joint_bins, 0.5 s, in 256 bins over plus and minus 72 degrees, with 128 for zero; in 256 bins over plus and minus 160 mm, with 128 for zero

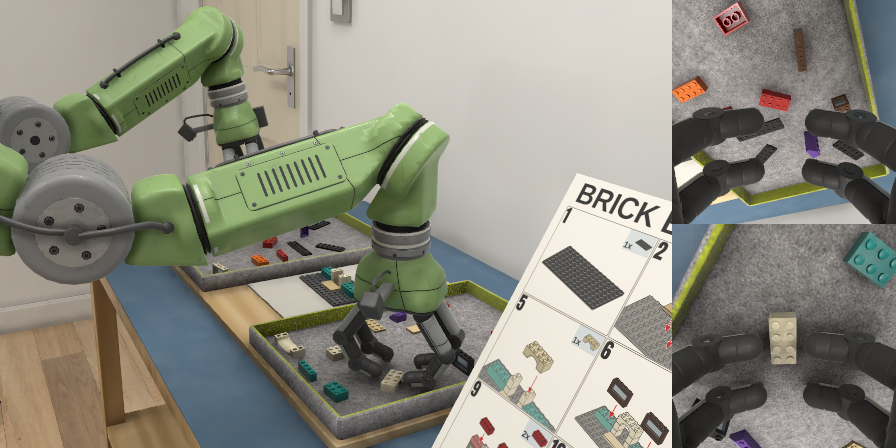R joints 9 -18 76 47 48 -127 -93, 504 -251 20, 5 5 -100, -64 76 0, 24, tips 18 -20 131, 18 20 130, -18 20 130, -18 -20 131. L joints 9 -18 74 63 60 -138 -68, 523 230 101, 22 -10 -97, 42 91 0, 24, tips 19 20 130, 18 -20 131, -18 -20 131, -18 20 131. Torso joints 664. Base. Camera 113 -865 425, 43 85 -31, 89 -45 1

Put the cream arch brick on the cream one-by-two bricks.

128 128 127 128 127 129 127 28 128 132 128 128 123 128 128 124 128 128 132 128 128 128 128 128 128 128 128 48 128 128 128 128 128 128 128 128 128 128 128 128 128 128 128 128
